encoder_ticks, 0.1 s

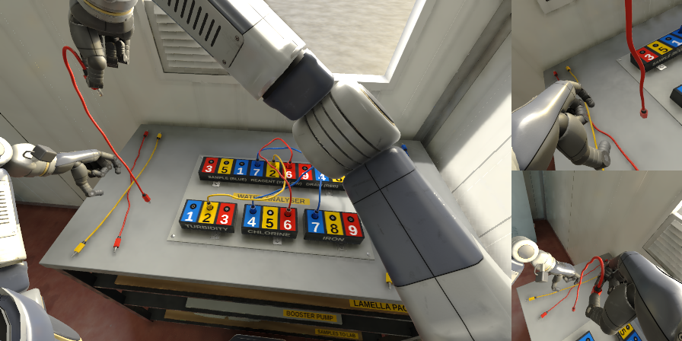R joints -31 107 -54 41 67 -84 39, 436 299 1211, -21 27 -94, 79 61 0, 2, tips 19 34 107, 19 57 109, 6 45 62, -10 42 56, -22 42 51. L joints 71 49 -36 82 66 -95 -17, 467 434 915, -4 -34 -94, -99 11 0, 39, tips 15 -10 115, 15 -84 115, 6 -43 74, -10 -40 66, -21 -39 59. Torso joints 526. Base. Camera 113 10 1387, 68 6 -73, 9 -100 0
1698,3262,1428,2516,2811,1088,2493,2,19,34,107,19,57,109,6,45,62,-10,42,56,-22,42,51,2861,2606,1638,2982,2799,962,1860,39,15,-10,115,15,-84,115,6,-43,74,-10,-40,66,-21,-39,59,526,0,0,2048

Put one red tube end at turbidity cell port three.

1698,3262,1428,2516,2810,1089,2493,0,21,59,89,25,31,87,6,45,62,-11,42,56,-22,42,51,2871,2560,1618,2987,2776,993,1834,38,15,-10,114,15,-83,116,6,-43,75,-10,-40,66,-21,-39,59,526,0,0,2048
